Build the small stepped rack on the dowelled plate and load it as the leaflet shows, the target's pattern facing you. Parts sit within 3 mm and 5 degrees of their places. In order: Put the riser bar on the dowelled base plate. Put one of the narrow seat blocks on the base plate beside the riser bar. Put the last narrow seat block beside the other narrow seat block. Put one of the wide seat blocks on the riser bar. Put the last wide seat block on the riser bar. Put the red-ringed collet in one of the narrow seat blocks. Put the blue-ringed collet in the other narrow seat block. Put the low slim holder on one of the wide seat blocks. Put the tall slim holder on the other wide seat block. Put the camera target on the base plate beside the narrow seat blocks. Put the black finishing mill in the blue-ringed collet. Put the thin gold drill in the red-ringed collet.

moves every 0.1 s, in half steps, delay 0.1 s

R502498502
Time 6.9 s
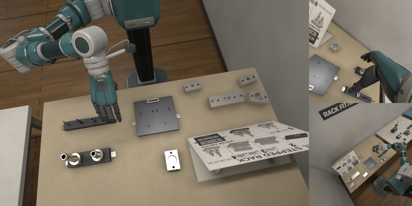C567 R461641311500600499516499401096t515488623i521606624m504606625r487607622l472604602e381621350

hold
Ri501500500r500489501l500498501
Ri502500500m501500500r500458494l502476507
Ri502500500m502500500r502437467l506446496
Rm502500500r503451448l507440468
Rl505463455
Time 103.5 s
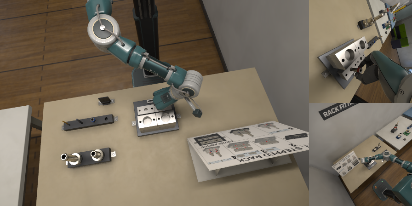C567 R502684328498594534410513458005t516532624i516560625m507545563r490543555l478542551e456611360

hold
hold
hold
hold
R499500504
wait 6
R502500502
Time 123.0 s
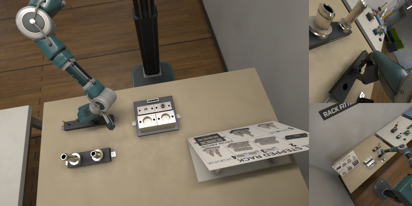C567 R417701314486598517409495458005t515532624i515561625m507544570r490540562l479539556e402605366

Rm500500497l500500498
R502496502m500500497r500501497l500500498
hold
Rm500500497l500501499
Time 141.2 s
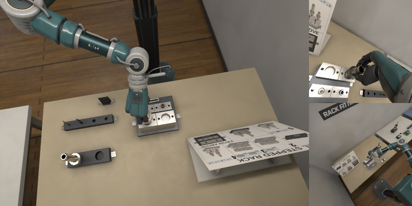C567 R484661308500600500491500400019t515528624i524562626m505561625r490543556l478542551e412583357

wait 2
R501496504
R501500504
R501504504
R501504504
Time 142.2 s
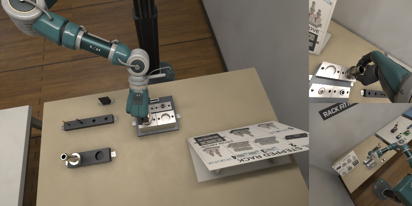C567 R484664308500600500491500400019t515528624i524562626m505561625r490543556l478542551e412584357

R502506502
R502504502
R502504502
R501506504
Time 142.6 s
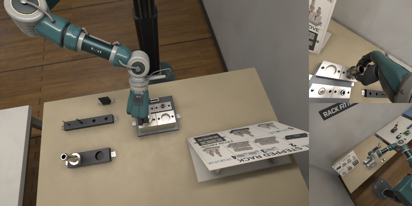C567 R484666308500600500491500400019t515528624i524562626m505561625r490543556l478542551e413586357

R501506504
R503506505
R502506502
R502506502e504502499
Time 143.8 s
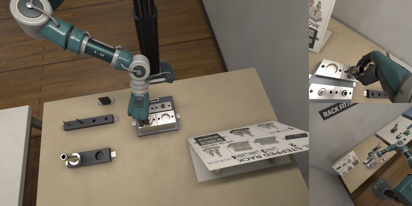C567 R484671308500600499491499400019t515528624i524562625m505561625r490543556l478542551e414589357

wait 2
R501512504t502518495i498490497m500492497
R501510504t500501500i500500501m500499500
R501508504t500499500i500501500m500501500
Rt500499500i500502500m500502500
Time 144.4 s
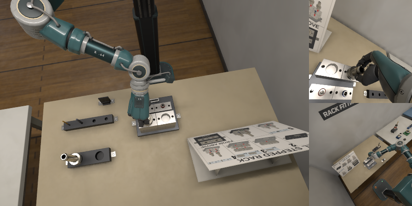C567 R484671308500600499491499400021t515526625i524563626m505561625r490543556l478542551e414589357

Rt500499499i500502499m500502499
Rt501498500i500503500m500503500
Rt501493500i500508500m500510500r500500503l500498503
Rt500493500i500510500m501513500r500499504l500499503
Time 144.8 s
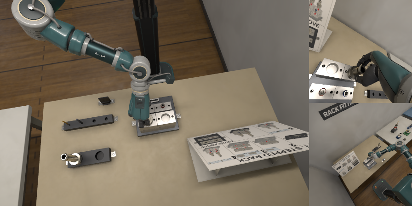C567 R484672308500600500491500400027t515523624i524566625m505565625r490543556l478542551e414589357

Rm501509500r500497504l500499503
R498500502t500499500m501503500r500498505l501498504
Rr500500504
Rr500500504l501499503
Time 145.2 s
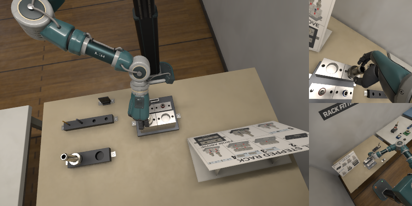C567 R484673308500600500491500400042t515518624i524575625m506576625r490540562l478539556e414589357

hold
Rr500500502l500500502
hold
R502494502t500494500i499506500m500506500
R502482502
R502468502i500505500e494476499
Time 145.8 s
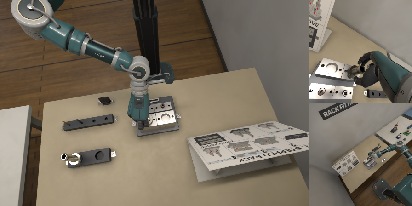C567 R484672308500600500491500400044t515517624i524576625m506577625r490540566l478539559e414589357

R502458502i500502500
R488456500
R462460497
R433468489
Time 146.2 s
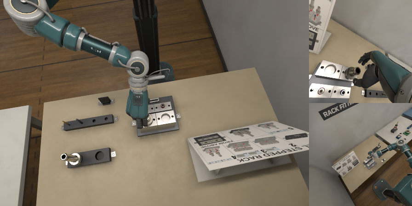C567 R483665308500600500491500400054t515512624i524581625m506581625r490540566l478539559e412585357

R410480481e431478531
R400486476
R397490471
R400494466
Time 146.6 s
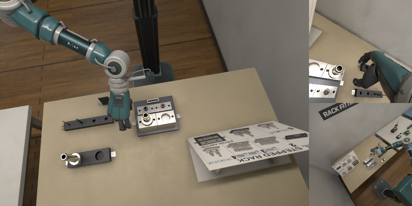C567 R466661304500600500491500400054t515512624i524581625m506581625r490540566l478539559e399580363

R400496462e451490534
R403498458
R403496456
R404498452
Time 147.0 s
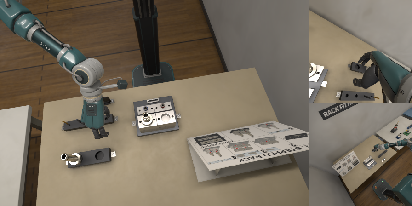C567 R446660297500600500491500400054t515512624i524581625m506581625r490540566l478539559e388579370

R406500450e482500516
R408504447e495500503
R411504443
R414508439
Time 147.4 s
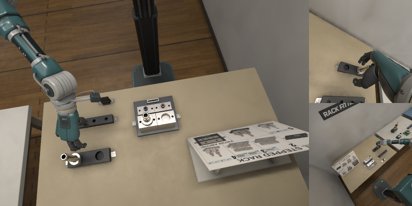C567 R426660286500600500491500400054t515512624i524581625m506581625r490540566l478539559e384579373

R416512438
R427516443
R448520454
R470522472
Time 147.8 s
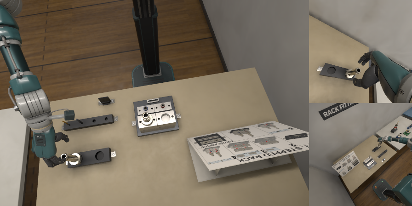C567 R409663273500600501491501400054t515512624i524581625m506581625r490540566l478539559e387582371

R490516488
R500510502
hold
hold
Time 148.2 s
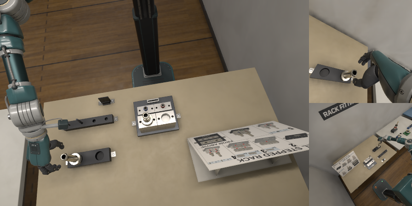C567 R405667269500600500491500400054t515512624i524581625m506581625r490540566l478539559e390586368

hold
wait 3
R505496505
hold
hold
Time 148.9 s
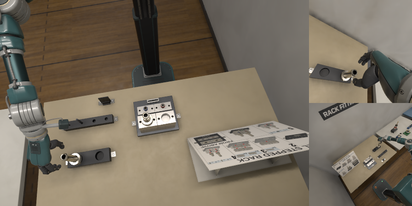C567 R405667269500600500491500400054t515512624i524581625m506581625r490540566l478539559e390586368

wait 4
R503504505t500506500i500495500m500496500
R501512504
R501528506i500495500m500496500e513514492
R501540506t500504500i500495500m500496500
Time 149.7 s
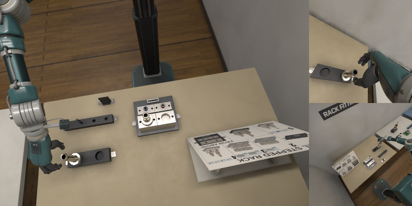C567 R405668269500600500491500400047t515516624i524577625m506578625r490540566l478539559e391587368

R503552506t500504500i500495500m500496500
R503558505i500495500m500496500
R501550504t500504500i500495500m500496500
R503536505t500504500i500495500m500496500
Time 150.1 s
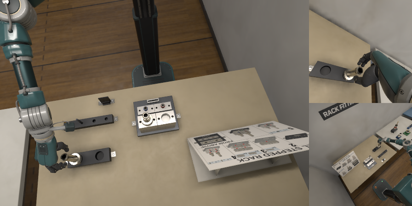C567 R405678269500600500491500400037t515521624i524571625m506574625r490540566l478539559e394592367

R503516506498500500500t500504500i500495500m500496500
R503504506t499504500i500495500m500496501
Rt499504500i500495500m500496501
Rt500505500i500495500m500495500
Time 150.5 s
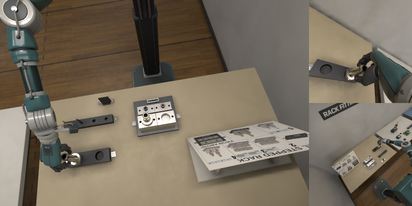C567 R405683269500600500491500400027t515525624i524565625m506569625r490540566l478539559e396596366

R503498505t500499500i500499500m500494500
Rm500494500
Rt500504499i500497499m500499499
Rt501518496i499491498m500495497r500500499l501500499
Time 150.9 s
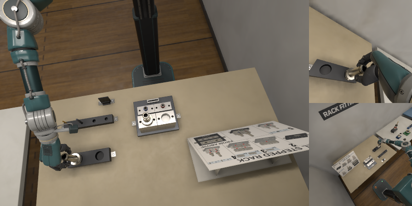C567 R405683269500600500491500400024t515525625i524564626m506563626r490540566l478539559e396596366

Rt503528491i498486496m500490495r500500497l501500497
Rt503527491i498486495
Rt503527491i497485495m499488495r500500497l501500497
R503492505t503527490i497484494r500500497l501501498
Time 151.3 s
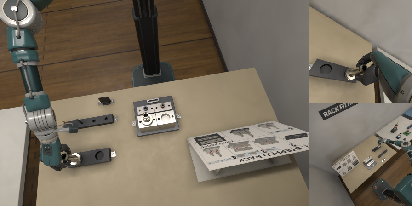C567 R404683269500600500491500400020t515528624i525563626m507563625r490540563l479539556e396596366

R503480505t503528490m499488495l500501498
R503466505t504529489r500500497l500500498
R504446503t504532487i496482493m500486493l500500498
R521436497t505535485i496480492m500485492r500501497l500501498
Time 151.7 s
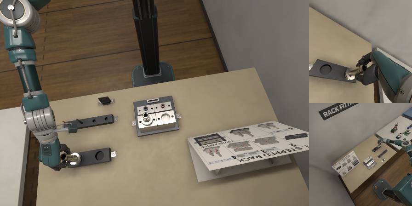C567 R405681269500600500491500400019t515528624i525562626m506563625r490540560l479540554e395594367

R550434487e516472484
R584444477l500501499e540476471
R607452473m499484493r499501499l500501499e555482465
R616462478e562490464
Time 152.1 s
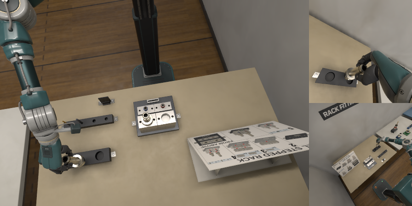C567 R415670265500600500491500400019t515528624i525562626m507563625r490541557l479541552e396588365

R617464486e561490468
R616462496r500501499e558486472
R616462506e556484476
R619464515e556482477
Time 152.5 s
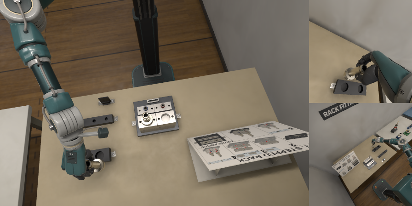C567 R439665262500600500491500400019t515528624i525562626m507563625r490542556l478542551e408585359

R620468525
R617466532
R611466544
R608468553e538476489
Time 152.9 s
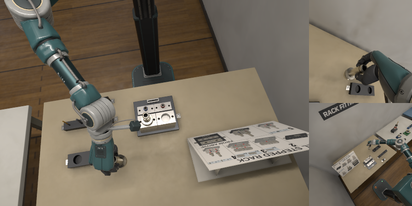C567 R462659266500600500491500400019t515528624i525562626m507563625r490542556l478542551e417581355

R602470563e536476491
R597472570e531476494
R592474579e529480494
R585478589e527480496
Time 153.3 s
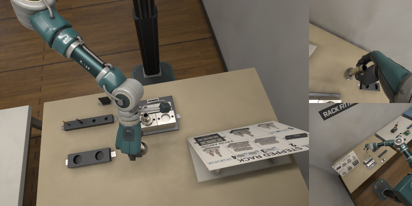C567 R482655279500600499491499400019t515528624i525562626m507563625r490542556l478542551e423576353

R580476594e527482496
R571482601e523486497
R564482604e523488497
R553492598e525490497
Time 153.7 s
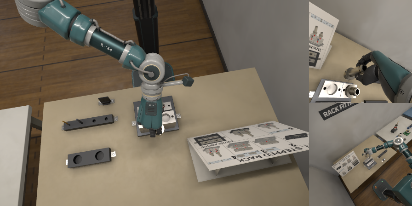C567 R497652297500600499491499400019t515528624i525562626m507563625r490542556l478542551e428571353

R539502584e523498497
R524508556502500500500t506535485r500501499e514504498
R510510528e512510498
R503504508e506506499
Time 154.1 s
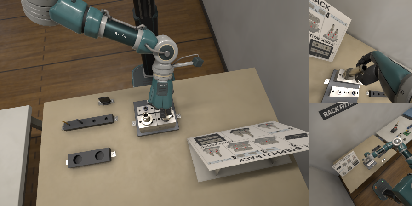C567 R504653312500600500491500400019t515528624i525562626m507562625r490543556l478542551e431571352

Re500504500
hold
hold
hold
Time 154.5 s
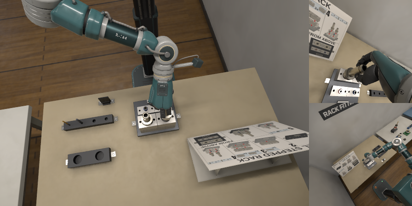C567 R504654312500600500491500400019t516528624i525562626m507562625r490543556l478542551e432572352

hold
R502494502
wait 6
R500494502
hold
hold
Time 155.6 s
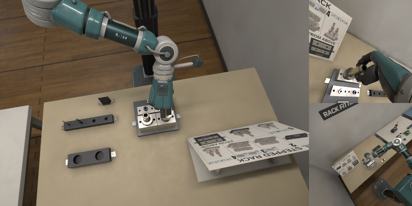C567 R504654312500600500491500400019t516528624i525562626m507562625r490543556l478542551e432572352

hold
hold
R502496502
R500500502
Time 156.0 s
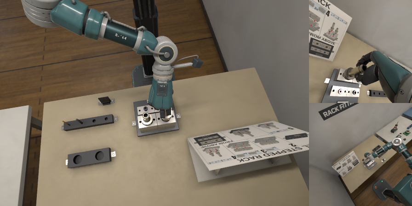C567 R504654312500600500491500400019t516528624i525562626m507562625r490543556l478542551e431572352

R498502502
R498502502
R500502502
R502504502i495479491
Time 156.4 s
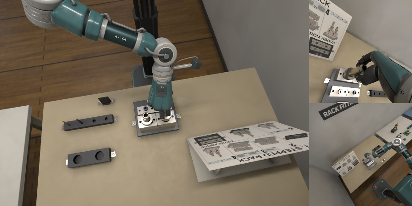C567 R503656312500600500491500400019t516528624i525562626m507562625r490543556l478542551e431573352

R502504502
R502504502
R502504502
R501504504e506502499
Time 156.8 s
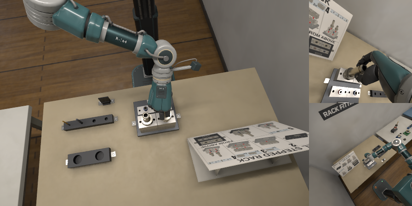C567 R503658311500600500491500400019t516528624i524563626m507562625r490543556l478542551e431574352

R501504504e506504499
R501504504e506504499
R501506504e506508499
R502504502e506508499
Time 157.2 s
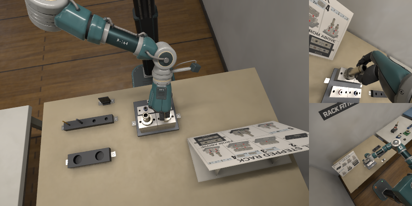C567 R503660312500600500491500400019t516528625i524563626m507562625r490543556l478542551e432575352

R502504502e506510499
R502502502e506508499
R502502502e506508499
R501504504e506508499
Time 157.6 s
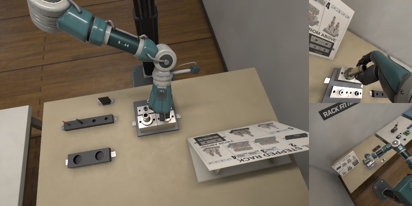C567 R503663311500600500491500400019t516528625i524563626m507562625r490543556l478542551e433577352

R501506504e504508499
R501506504e504506499
R499508504e506506499
R500510502
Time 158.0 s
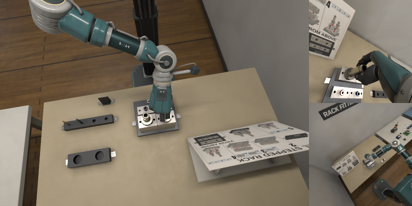C567 R504664312500600500491500400019t516528625i524562626m507562625r490543556l478542551e433578352

R500512502
hold
Rt503536485i497480492m499486493
hold
